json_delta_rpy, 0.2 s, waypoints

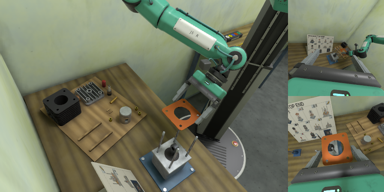R 430 -293 261, 51 -39 -77, -61 -79 0, 99. L 556 101 521, 18 -92 -34, -91 -29 29, 110. Camera 889 -360 754, -68 -12 -72, -29 95 11

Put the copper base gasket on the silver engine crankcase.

{"right": {"position": {"x": 19.3, "y": 3.8, "z": -2.9}, "rotation": {"roll": -0.4, "pitch": -0.3, "yaw": -0.5}, "grip": 0.89}, "left": {"position": {"x": -0.3, "y": -0.1, "z": 0.2}, "rotation": {"roll": 0.0, "pitch": 0.0, "yaw": 0.1}}}
